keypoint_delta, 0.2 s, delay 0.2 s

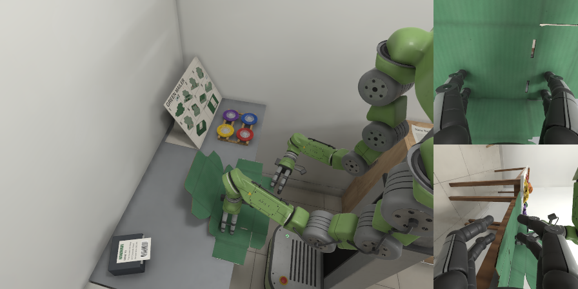R 258 1009 591, -49 28 -83, -14 -96 -24, 40, tips 18 -28 146, 18 28 147, -18 28 147, -18 -28 147. L 53 1001 464, -1 100 0, -26 0 -96, 126, tips 19 74 146, 18 -75 146, -18 -74 146, -18 75 146. Base. Camera 1016, -1 77 64, 100 1 0

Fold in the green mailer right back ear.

R474466469517512500484528515t500500500i500499500m500499500r500500500 L502512499501499499502499499t499500500i500499500m500500500r500497502 B500500500
